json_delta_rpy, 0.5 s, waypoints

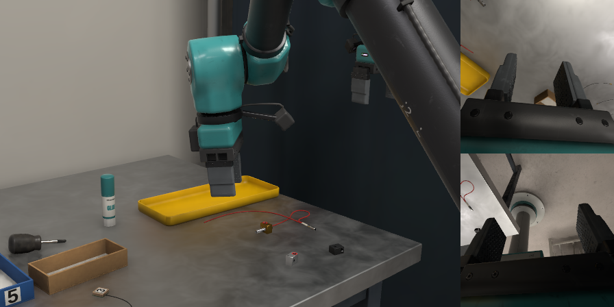R 690 -303 220, 0 0 -100, 0 -100 0, 94. L 601 148 134, -4 -11 -99, -70 71 -5, 50. Camera -155 692 437, 78 -57 -27, -59 -81 2

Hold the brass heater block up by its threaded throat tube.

{"right": {"position": {"x": -0.1, "y": 0.1, "z": 0.1}}, "left": {"position": {"x": 34.0, "y": -86.0, "z": -42.0}, "rotation": {"roll": -2.5, "pitch": 4.3, "yaw": 32.8}}}
